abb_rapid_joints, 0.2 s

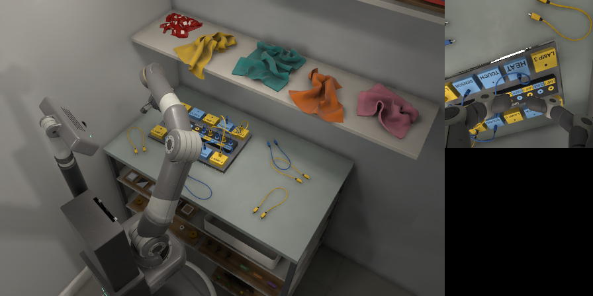R joints 9 29 79 89 -66 93 -39, 461 391 182, 19 6 -98, 11 99 8, 20, tips 0 -23 158, 30 125 157, 0 21 160, -30 124 157. Torso joints 533. Base. Camera -233 -691 1381, 46 48 -74, 73 -69 0
MoveAbsJ [9.0,29.2,78.6,89.3,-66.2,93.4,-39.3], vmax, fine, tool0;
g_MoveTo 19.9;
Set_thumb [0.0,-22.7,158.0];
Set_index [30.3,124.7,156.9];
Set_middle [0.0,20.5,159.9];
Set_ring [-30.3,124.4,156.8];
Set_torso [533.0];
Set_base [0.0,0.0,0.0];

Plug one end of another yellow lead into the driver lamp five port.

MoveAbsJ [9.3,33.7,82.7,90.2,-64.3,94.3,-53.3], vmax, fine, tool0;
g_MoveTo 19.5;
Set_thumb [0.0,-22.6,158.1];
Set_index [30.3,124.5,157.1];
Set_middle [0.0,20.2,159.7];
Set_ring [-30.3,124.3,157.1];
Set_torso [532.1];
